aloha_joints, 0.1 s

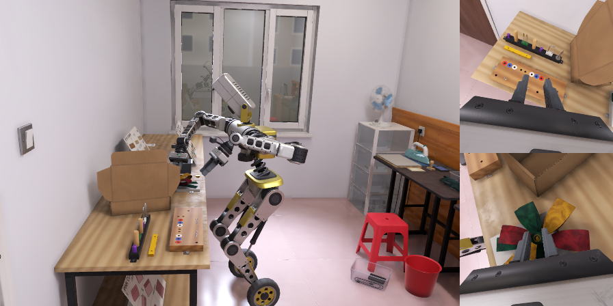R joints 99 66 -121 120 -89 28 -15, 420 -158 99, 30 58 -76, 89 -46 0, 23. L joints 85 107 -68 129 -96 60 25, 394 413 282, 70 -2 -71, -3 -100 -1, 31. Torso joints 321. Base. Camera 790 1947 800, -31 -91 -26, -95 31 3
[1.476, 1.867, -1.194, 2.255, -1.676, 1.053, 0.431, 0.28, 1.723, 1.149, -2.109, 2.097, -1.545, 0.491, -0.256, 0.21, 0.321, 0.000, 0.000, 0.000]

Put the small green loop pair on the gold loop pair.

[1.476, 1.867, -1.195, 2.255, -1.676, 1.052, 0.431, 0.28, 1.700, 1.114, -2.110, 2.070, -1.573, 0.466, -0.224, 0.00, 0.321, 0.000, 0.000, 0.000]
